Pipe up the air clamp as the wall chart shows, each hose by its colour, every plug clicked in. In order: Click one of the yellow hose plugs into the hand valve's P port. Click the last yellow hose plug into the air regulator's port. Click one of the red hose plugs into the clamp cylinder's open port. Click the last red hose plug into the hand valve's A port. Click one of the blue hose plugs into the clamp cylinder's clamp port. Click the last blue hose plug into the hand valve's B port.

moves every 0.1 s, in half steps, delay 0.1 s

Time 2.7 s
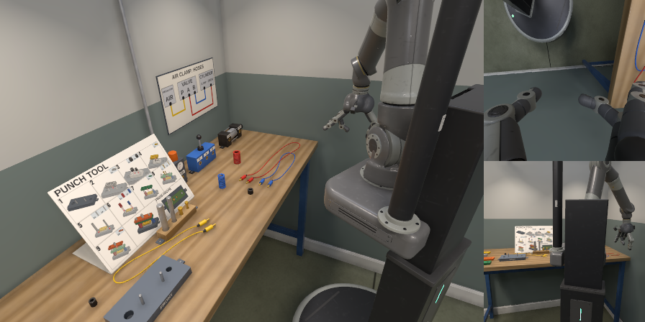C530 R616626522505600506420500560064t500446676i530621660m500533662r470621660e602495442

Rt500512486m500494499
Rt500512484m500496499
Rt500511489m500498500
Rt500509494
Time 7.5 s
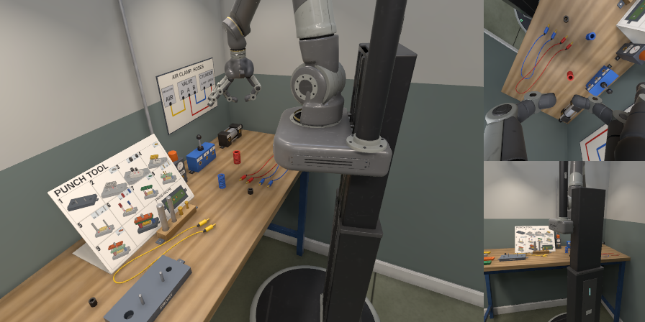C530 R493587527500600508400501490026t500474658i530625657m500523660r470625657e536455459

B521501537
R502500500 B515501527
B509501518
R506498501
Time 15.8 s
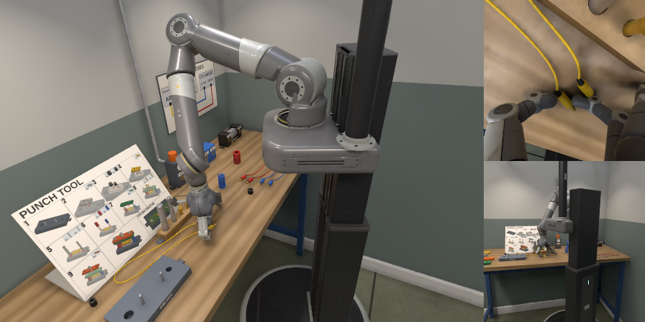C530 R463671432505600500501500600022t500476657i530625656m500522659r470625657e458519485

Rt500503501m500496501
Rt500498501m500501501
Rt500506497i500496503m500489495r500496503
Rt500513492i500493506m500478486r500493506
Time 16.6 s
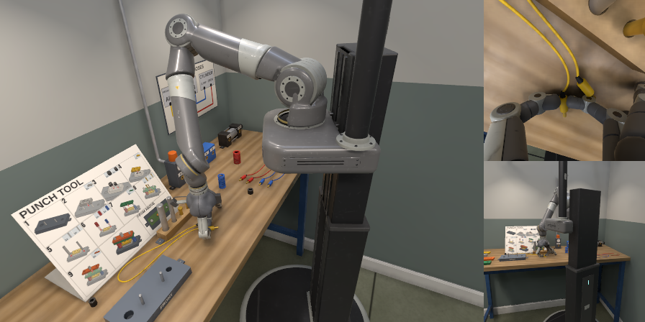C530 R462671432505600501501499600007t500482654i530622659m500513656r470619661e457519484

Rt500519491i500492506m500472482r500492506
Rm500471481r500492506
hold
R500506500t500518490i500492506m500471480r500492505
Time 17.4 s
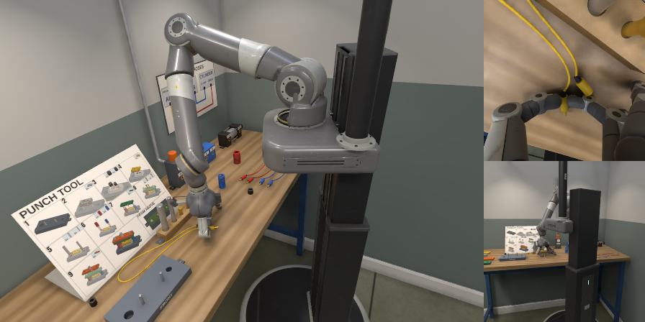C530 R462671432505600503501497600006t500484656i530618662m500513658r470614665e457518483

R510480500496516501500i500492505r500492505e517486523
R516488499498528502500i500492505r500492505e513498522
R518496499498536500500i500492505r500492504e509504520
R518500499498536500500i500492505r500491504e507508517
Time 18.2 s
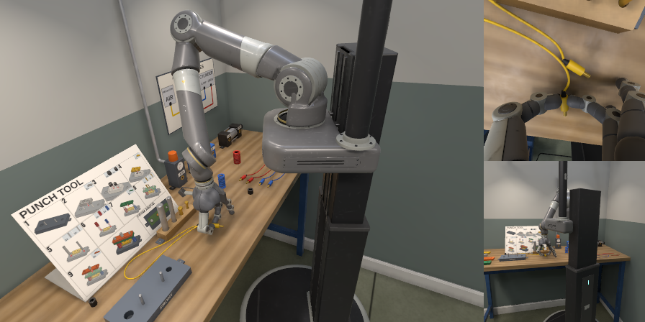C530 R467667432505600499534500594006t500484656i530600674m500513658r470596675e461517489

R504520499
hold
hold
R504514503t500516490i500494503m500473481
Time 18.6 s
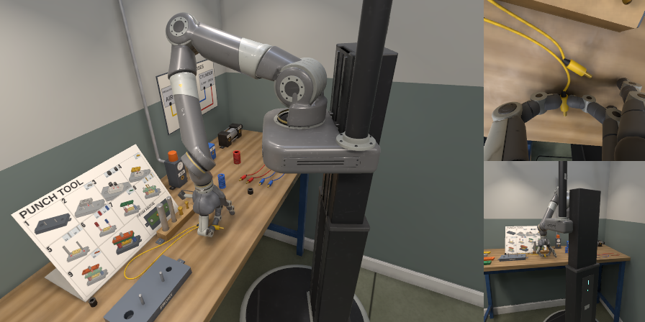C530 R468669431505600503533495594006t500484656i530602673m500513658r470597675e458518485

Rt500508496i500497502m500486493r500499501
R504514503t500499500i500500501m500499500r500500501
Rt500498500i500499500m500501500r500499500
Rt500497499i500499500m500502499r500499500
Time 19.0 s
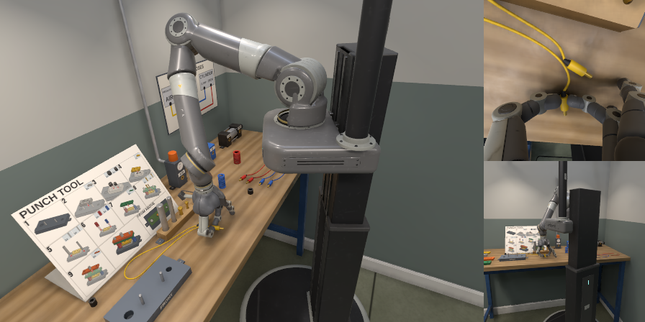C530 R467669431506600503533495594008t500483656i530603672m500514659r470598675e458518485

Rt500497499i500499500m500503499r500499500
Rt500493501i500505497m500507500r500506497
Ri500513492m500507501r500515492
R501510504489502502500i500514491r500517490
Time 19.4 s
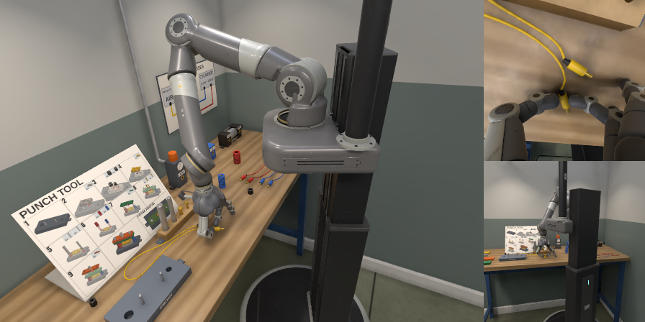C530 R468669431506600503534495594016t500479656i530606670m500518659r470601673e458519485

Rt500498501i500511492r500518487
R500500502i500511490r500514489
R500484498i500511489r500510491
R500470500498496500500i500506495r500503497
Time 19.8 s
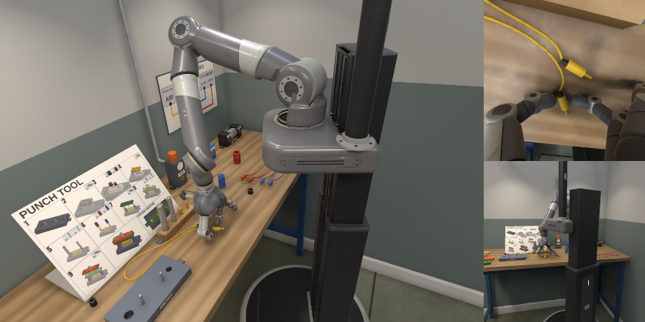C530 R468670432505600499534499594025t500474657i530622659m500523660r470623659e459520489

R498472500498486498500i500500501e511466496
R496480499499476496500e507476493
R496488501499472496500r500503497e502480488
R496492501499470496500i500498502e500484488
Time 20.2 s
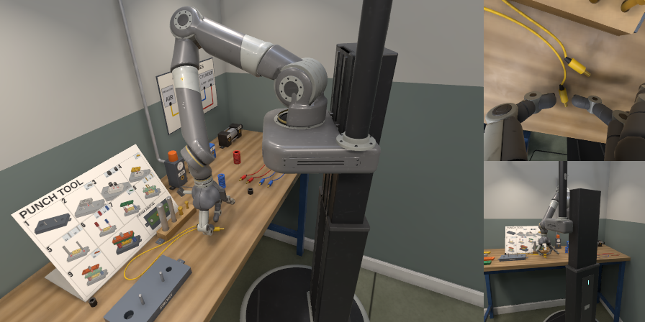C530 R468665432507600499525499597025t500474658i530627655m500523660r470622659e461514488

R496492501499470494500i500499501e500488490
R496490499499472494500e501490494
R498492500499476496500
R500496500501482496500
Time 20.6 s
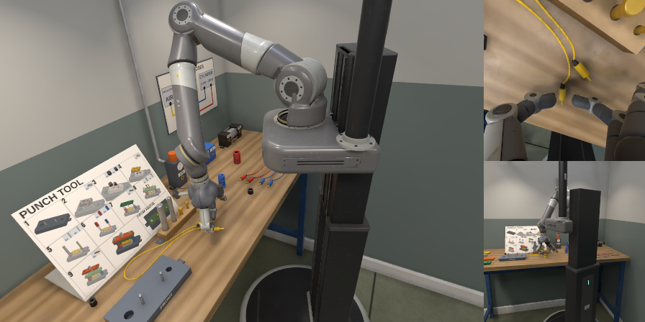C530 R467663432511599500502500600025t500474658i530625657m500523660r470622659e461511485

R500498500500490498500
R498498500
hold
hold
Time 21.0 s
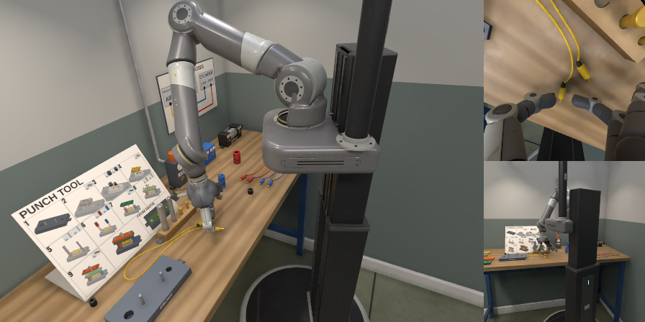C530 R467662432512599501493500600025t500474658i530625657m500523660r470622659e461510485

hold
R502510498500490500500
R502520498500482500500
R502526498500482500500
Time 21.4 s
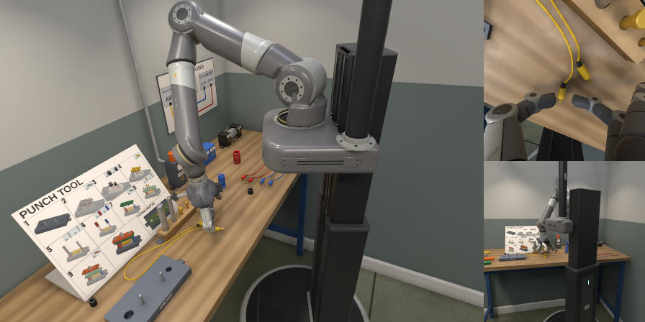C530 R467663432512599501490500600025t500474658i530625657m500523660r470622659e461511485

R502528498500484500500
R502526498
R500522500
R500516500e495520505
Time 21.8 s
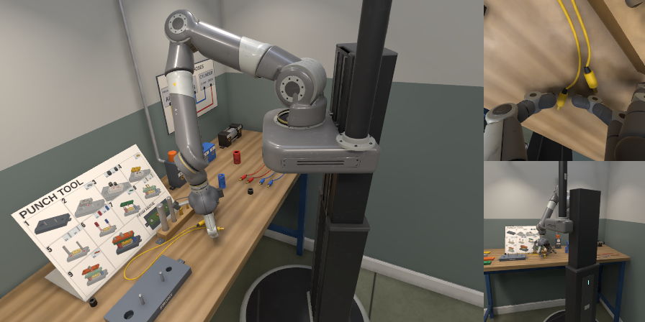C530 R467669431512599502479500598025t500474658i530625657m500523660r470622659e458517483

R500514500
Ri500499501m500501501
hold
R500506500500500500500i500499501
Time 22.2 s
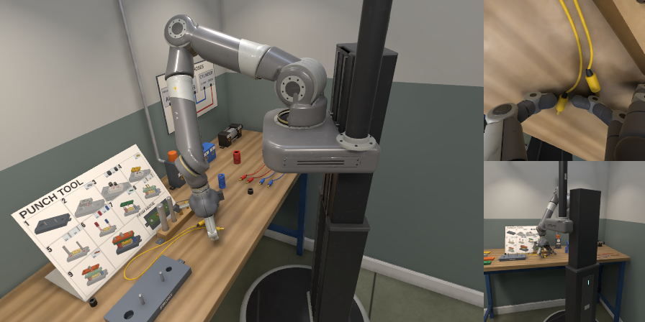C530 R467671431512599503479500598025t500475657i530625656m500523659r470622659e457519483

Rt500499502m500501502
hold
hold
R500508502t500504501m500497501r500502498
R500510502
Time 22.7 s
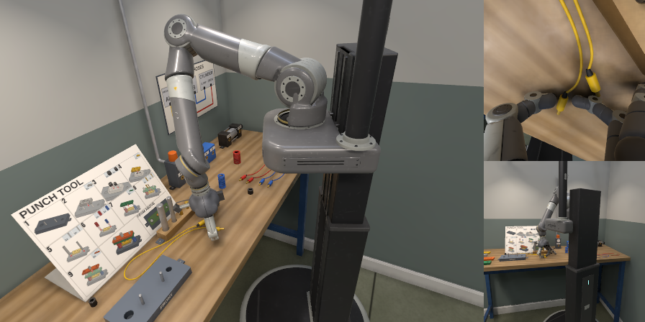C530 R467671431512599503479500598025t500475657i530625656m500523659r470622659e457519483

Rm500496501
Rt500502501m500497501r500503497
Rt500502501m500497501
R500510502t500497501m500497501
Rm500497502
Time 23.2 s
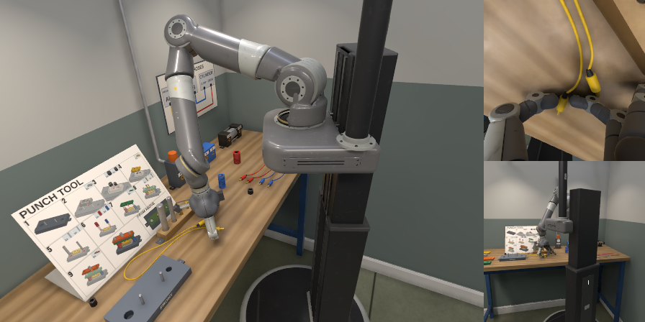C530 R467671431511599503479500598016t500479656i530626656m500518658r470621660e457519483

Rm500497502
Rm500497502
Rm500497502
Rm500497502
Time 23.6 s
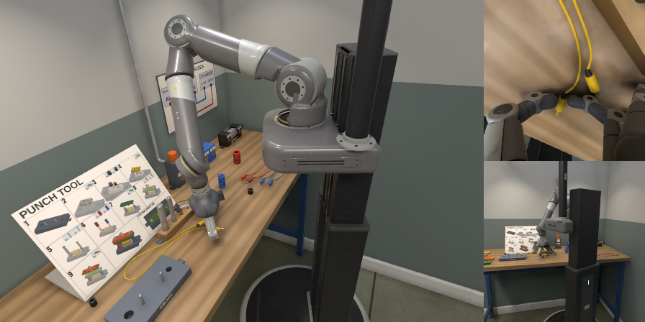C530 R467671432511599503479499598014t500477656i530625656m500514658r470621661e457519483

Rm500497502
Rt500503500m500497499
Rt500512496i500496504m500485491r500501499
Rt500519491i500492507m500475482r500497503
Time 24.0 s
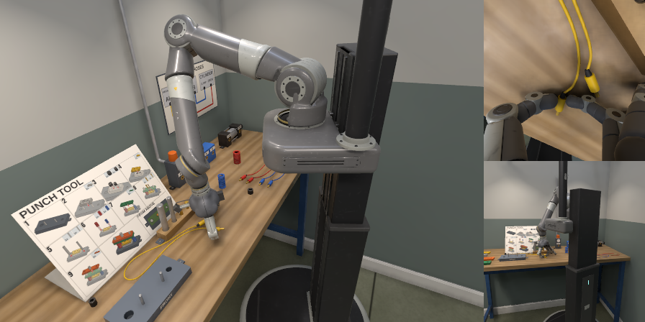C530 R467671432511599503479499598011t500477656i530626656m500512658r470621661e457519483

Rt500520490i500490508m500472480r500493505e492492476
Rt500520490m500471480r500492506e487476451
Ri500492507r500492506e487474443
Rr500492506e489476444
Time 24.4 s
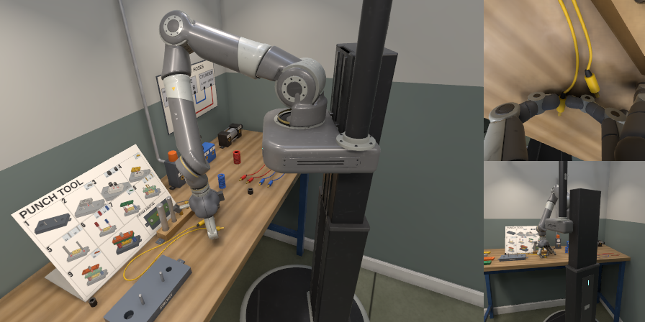C530 R467671432511599504479498598007t500481655i530624658m500511657r470616664e455516477

Ri500493506r500492506e491480444
Ri500491507m500470479e493484444
Ri500490508e494486446
Ri500492506e494488446
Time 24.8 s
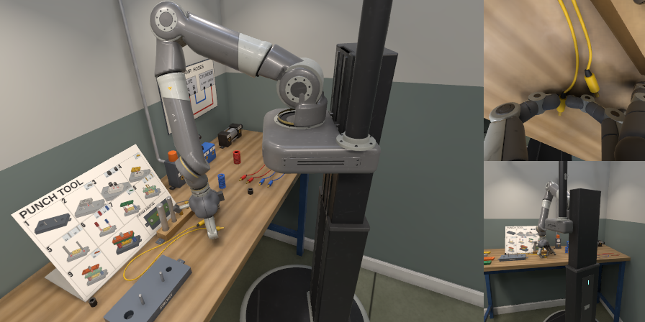C530 R467671432511599505479498598007t500481655i530622659m500511658r470614666e453510463

Re496492449
Re498494449
Re498496449
Re499498453
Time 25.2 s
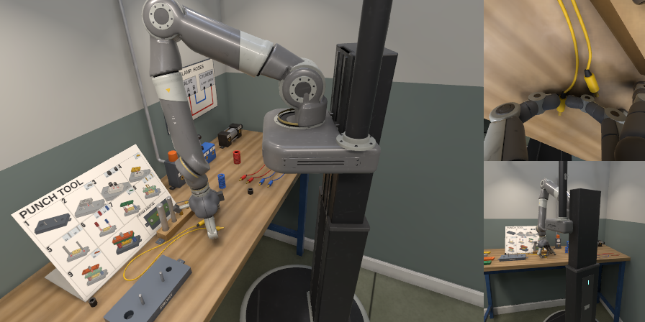C530 R467671432511599505479497598007t500481655i530622659m500511658r470614666e453506449

Re499502457
Re499504465
Re498506475
Re498506486
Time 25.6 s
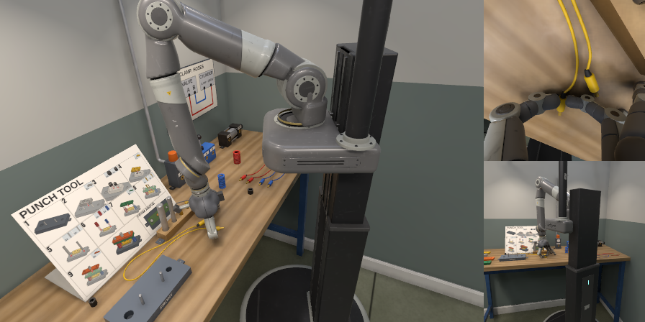C530 R467671432511599505479497598007t500481655i530621660m500511658r470613667e454504436

hold
Re495508505
hold
hold
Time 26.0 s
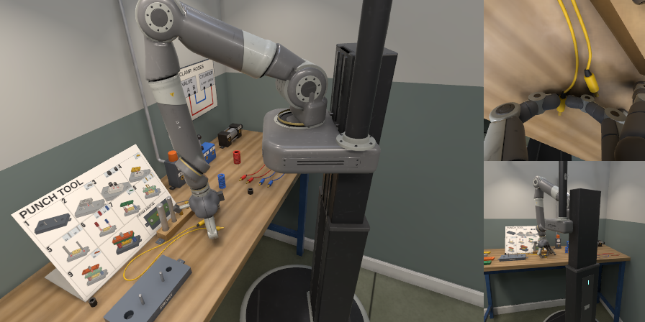C530 R467671432511599505479497598007t500481655i530621660m500511658r470613667e455504430

Re494508515
hold
hold
hold
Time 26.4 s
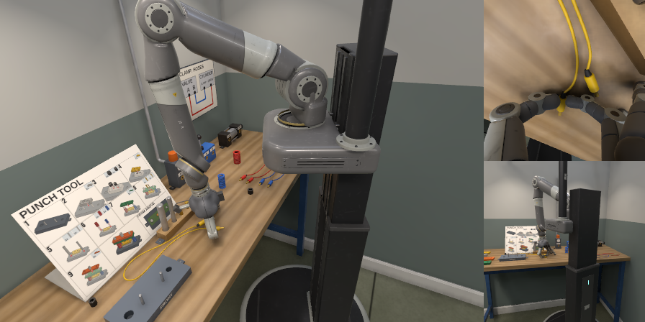C530 R467671432511599505479497598007t500481655i530621660m500511658r470613667e456504428

hold
Re491508519
Ri500492506
hold
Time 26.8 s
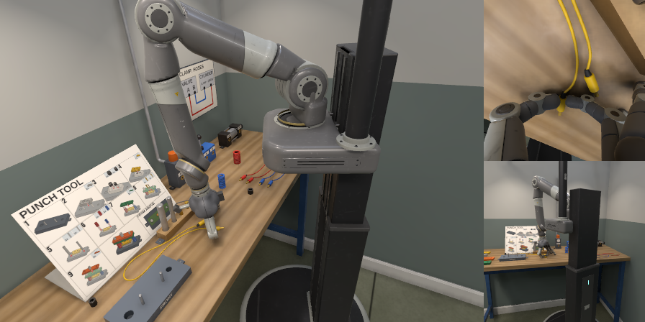C530 R467671432511599505479497598007t500481655i530621660m500511658r470613667e456504427

R502500498
R502484498
R502462498
R500438502t500519489i500492505e538438500
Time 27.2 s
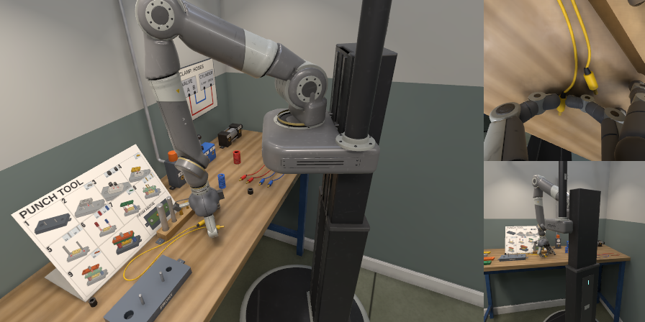C530 R467668432511599504479498598006t500481656i530615664m500511658r470609670e457502427

R498414510498496500500i500492505e560418491
R498394524498492500500i500492505e581404487
R499382530498490498500i500492505e599400487
R497376532500490498500i500492505e613404492
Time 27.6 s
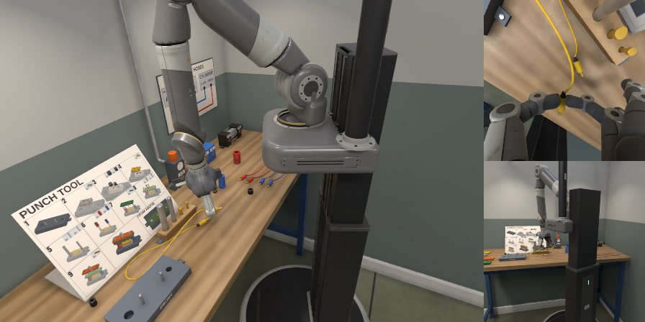C530 R467648435511599502475500597006t500481656i530607670m500511658r470608670e470484425

R497376534502490498500i500492504
R499376534500488498500i500491504
R498378540500484498500
R496382552502478498500
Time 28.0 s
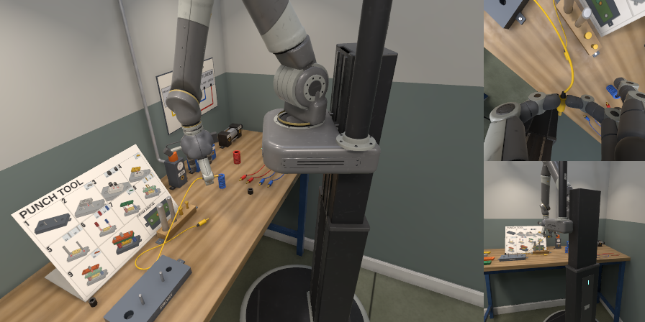C530 R466620443511599503467501594006t500481656i530596675m500511658r470608670e497464427

R493400572502466498500
R491426594500450498500
R489454608500440498500
R488480612502436498500
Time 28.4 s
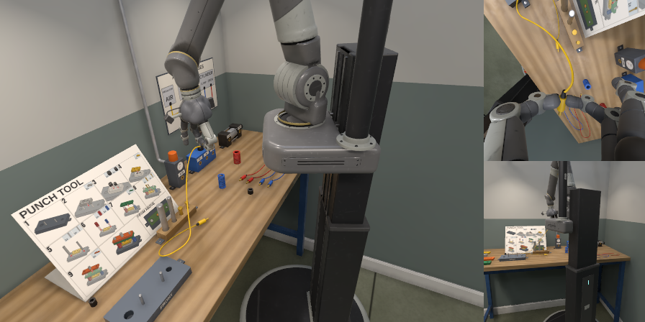C530 R465600460509599506440500580006t500481656i530594676m500511658r470608670e518455439

R489496608502436498500
R490500604502438500500
R490502600500440500500
R493506596500440500500
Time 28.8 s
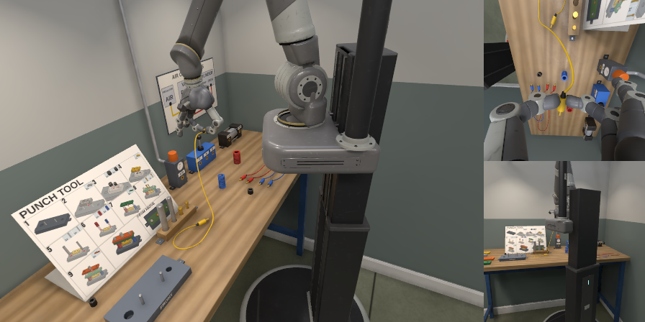C530 R462599484505599509410500543006t500481656i530594676m500511658r470608670e516456444

R494512590502440500500
R493524582502440502500
R494540574502438502500
R496558564500438500500
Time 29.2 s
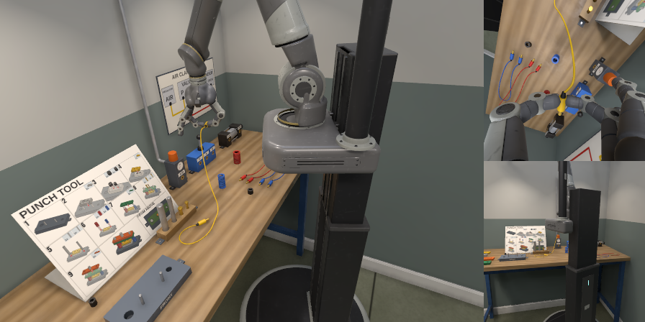C530 R461603503500599510400500497006t500481656i530594676m500511658r470608670e508458450

R496572552500438500500
R498584540500438502500
R499592532502440502500
R500596528502440502500
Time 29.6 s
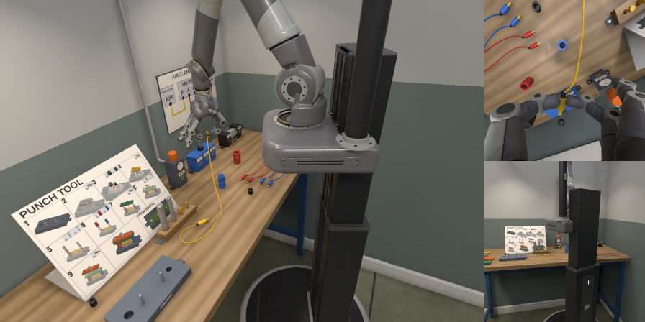C530 R460620514496600509413500452006t500481656i530594676m500511658r470608670e497466466

R498598526500438502500
R498598526500438502500
R498598526500438502500
R496594524500444502500
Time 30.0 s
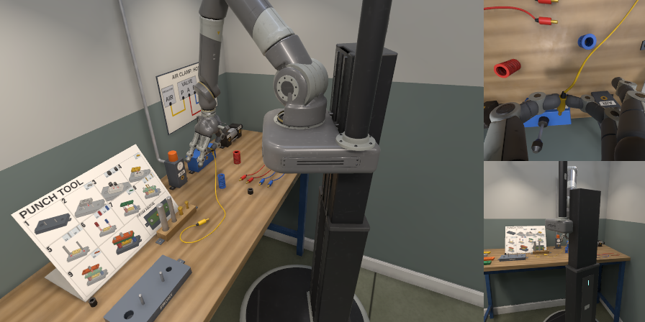C530 R459642521492600505444500417006t500481656i530594676m500511658r470608670e491479489

R492584523500454502500
R489570518500470500500
R484552514500486500500
R485534508
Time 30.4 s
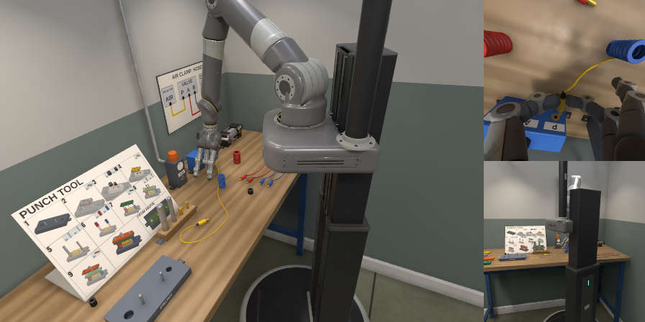C530 R457660526491600502471499404006t500481656i530594676m500511658r470608670e488495505

hold
R500502500
hold
hold
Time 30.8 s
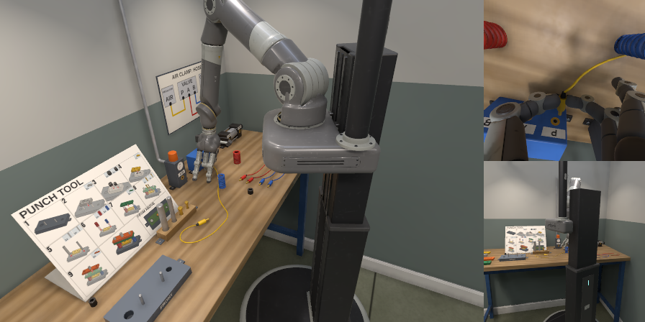C530 R456662526491600502472499404006t500481656i530594676m500511658r470608670e487500507

hold
R495498503504506501500
R489496506506510499500
R485496506506510499500
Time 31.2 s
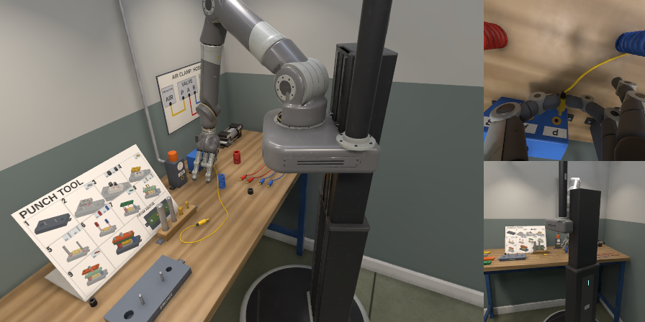C530 R455662527491599504469501405006t500481656i530594676m500511658r470608670e486499506

R487496506506510499500
R491498507504508499500
R493500507502506498500
R491502503
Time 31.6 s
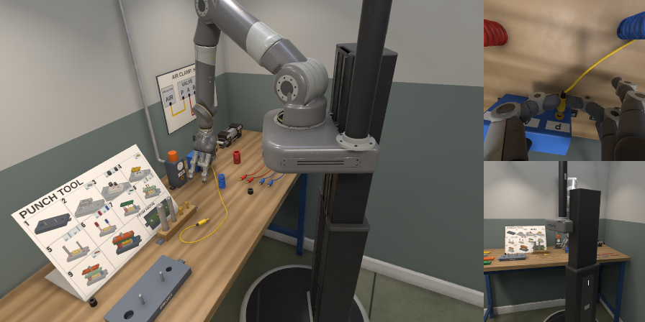C530 R453662528492599508463505407006t500481656i530594676m500511658r470608670e481499501

R493504503
R495504503
R495502503
R493500503
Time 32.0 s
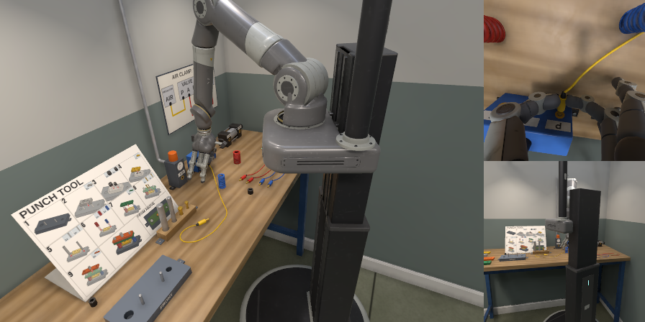C530 R451662529493599508462505408006t500481656i530594676m500511658r470608670e479500501

R493498503
R495498503
hold
hold
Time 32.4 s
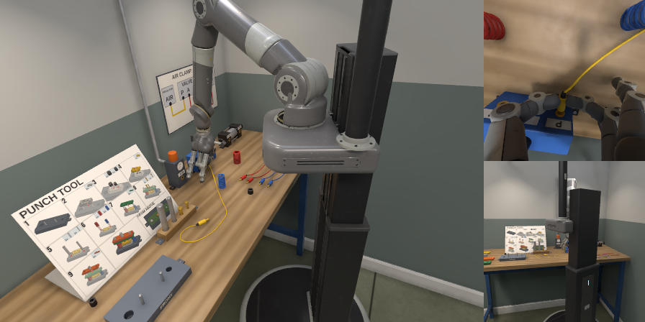C530 R450662530493599508462505408006t500481656i530594676m500511658r470608670e479501501

R493500503500498500500
R489500502500494500500
R487498504502494500500
R483498503502494500500
R481500503500492500500
